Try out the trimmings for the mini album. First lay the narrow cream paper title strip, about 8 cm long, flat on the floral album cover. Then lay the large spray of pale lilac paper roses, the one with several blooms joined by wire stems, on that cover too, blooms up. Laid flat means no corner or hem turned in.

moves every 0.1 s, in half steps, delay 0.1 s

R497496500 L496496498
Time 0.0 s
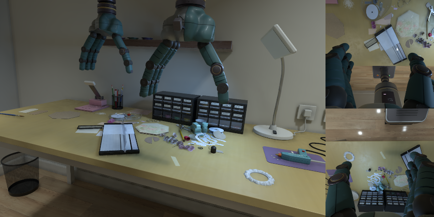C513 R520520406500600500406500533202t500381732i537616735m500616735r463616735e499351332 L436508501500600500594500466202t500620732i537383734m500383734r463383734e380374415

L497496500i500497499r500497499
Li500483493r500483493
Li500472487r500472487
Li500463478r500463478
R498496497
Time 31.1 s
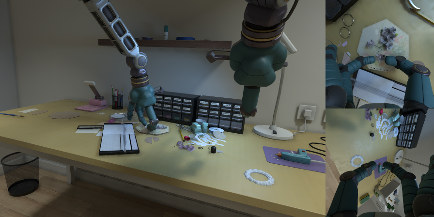C513 R570527407522577560527436572022t500474732i537664707m500524734r463664707e531369294 L486583504515596522553511416035t500533708i537345715m500470711r463345715e415424425

Li500494494m500499500r500494494
Li500496497r500496497
L498492497
L498476497
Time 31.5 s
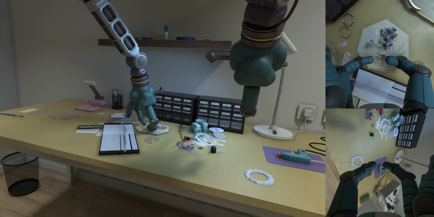C513 R570527407522577560527436572022t500474732i537664707m500524734r463664707e531369294 L486583504515596522553511416038t500535707i537337707m500468710r463337707e415424425

L497456500
L493430498
L486414495i500500499r500500499
L463414488
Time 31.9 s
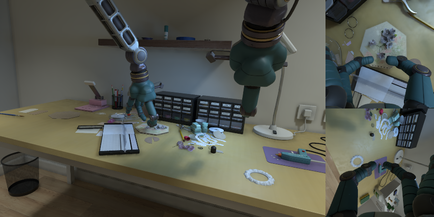C513 R570527407522577560527436572022t500474732i537664707m500524734r463664707e531369294 L485571504515596523553511416038t500535708i537337707m500468710r463337707e412413423

L436424481i500499499r500499499
L416438475
L410446470
L407452470
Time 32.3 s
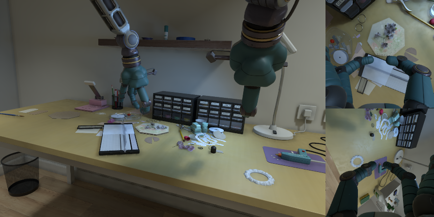C513 R570527407522577560527436572022t500474732i537664707m500524734r463664707e531369293 L472558500516596523553512416038t500535708i537335706m500468710r463335706e402394420

L411454472e439444498
L421460475
L429464479
L438470481
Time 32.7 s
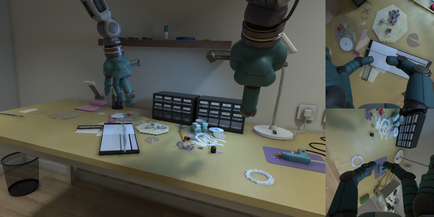C513 R570527407522577560527436572022t500474732i537664707m500524734r463664707e531369294 L455550494516596524553512416038t500535708i537336706m500468710r463336706e390381417

L448474484
L470484490
hold
R499496498 L499498498
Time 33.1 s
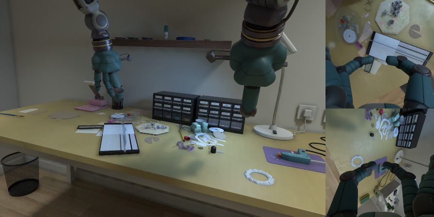C513 R570527407522577560527436572022t500474732i537664707m500524734r463664707e531369294 L447545492516596523553511416038t500535708i537336706m500468710r463336706e386377416

hold
L496498498
hold
hold
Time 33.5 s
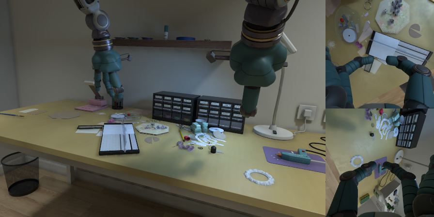C513 R570527407522577560527436572022t500474732i537664707m500524734r463664707e531369294 L447546492515596522553511416038t500535708i537336706m500468710r463336706e386377416

hold
hold
hold
hold
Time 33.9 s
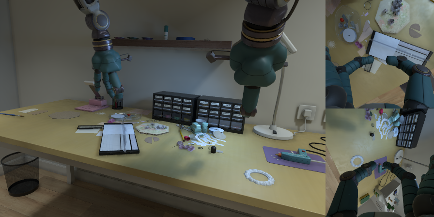C513 R570528407522577560527436572022t500474732i537664707m500524734r463664707e531369294 L447546492515596522553511416038t500535708i537336706m500468710r463336706e386377416

hold
hold
hold
hold
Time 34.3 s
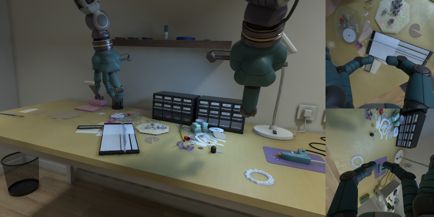C513 R570527407522577560527436572022t500474732i537664707m500524734r463664707e531369294 L447546492515596522553511416038t500535708i537336706m500468710r463336706e386377416

done
